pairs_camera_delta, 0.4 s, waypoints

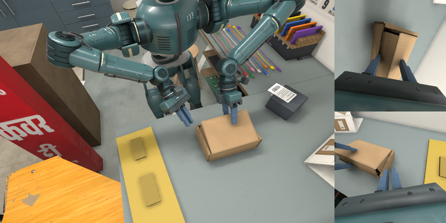R 83 40 687, 55 81 19, -67 57 -47, 10. L 256 26 728, 20 90 39, 19 35 -92, 53. Base. Camera 724, -7 -58 -81

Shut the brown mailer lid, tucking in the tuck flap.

R: position x=+3 y=+17 z=-14 rotation rx=+1.0 ry=-10.5 rz=-13.7 grip=-3 | L: position x=-2 y=-6 z=+5 rotation rx=+12.1 ry=-3.3 rz=+1.3 grip=+17 | base forward=+0 left=+0 turn_left=+0.0
